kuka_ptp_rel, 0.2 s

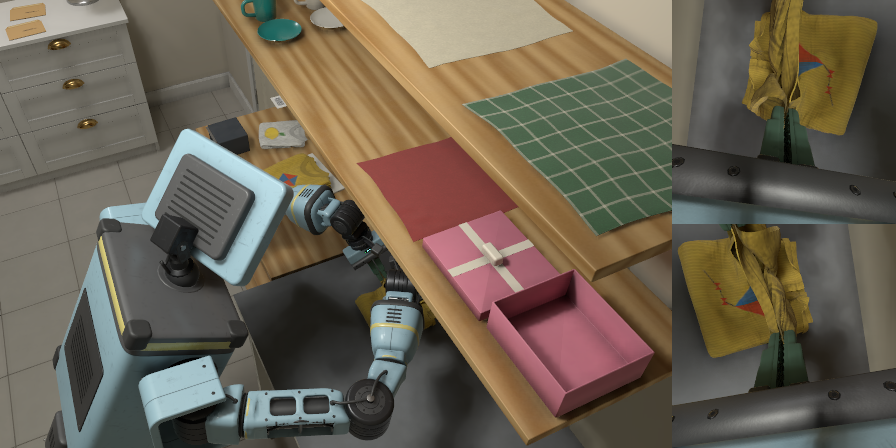R joints 115 27 -82 82 79 -69 -37, 650 -76 120, 34 32 -89, 94 0 35, 3. L joints 107 24 -72 86 70 -76 -34, 632 56 107, 33 -31 -89, -94 -1 -34, 4. Torso joints 369. Base. Camera 83 -955 1449, 27 65 -71, 91 -40 -2

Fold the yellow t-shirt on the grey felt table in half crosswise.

R: PTP_REL {A1 1.86, A2 1.73, A3 -0.46, A4 4.93, A5 1.19, A6 -2.08, A7 3.48}
R: GRIP(5.7)
L: PTP_REL {A1 0.62, A2 1.49, A3 0.49, A4 4.72, A5 0.78, A6 -2.30, A7 3.20}
L: GRIP(0.0)
